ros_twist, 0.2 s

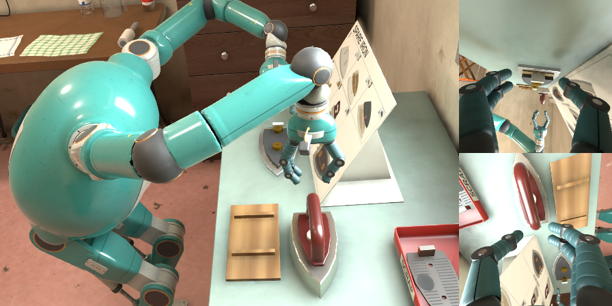R 555 -350 170, 0 1 -100, -98 19 0, 40, tips 0 -29 145, 12 28 147, -12 28 147. L 489 104 44, -4 -77 -64, 100 0 -6, 76, tips 0 47 146, 12 -46 146, -12 -46 147. Base. Camera 495 -1163 830, -10 80 -59, 99 5 -9

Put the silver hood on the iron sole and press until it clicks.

right_twist: {linear: {x: 0.023, y: -0.161, z: -0.003}, angular: {x: 0.03, y: 0.01, z: 0.68}}
right_gripper: {position: 0.040}
right_thumb: {thumb_x: 0.000, thumb_y: 0.000, thumb_z: 0.000}
right_index: {index_x: 0.000, index_y: 0.000, index_z: 0.000}
right_middle: {middle_x: 0.000, middle_y: 0.000, middle_z: 0.000}
left_twist: {linear: {x: 0.000, y: 0.000, z: 0.000}, angular: {x: 0.00, y: 0.00, z: 0.00}}
left_gripper: {position: 0.076}
left_thumb: {thumb_x: 0.000, thumb_y: 0.000, thumb_z: 0.000}
left_index: {index_x: 0.000, index_y: 0.000, index_z: 0.000}
left_middle: {middle_x: 0.000, middle_y: 0.000, middle_z: 0.000}
cmd_vel: {linear: {x: 0.000, y: 0.000}, angular: {z: 0.00}}
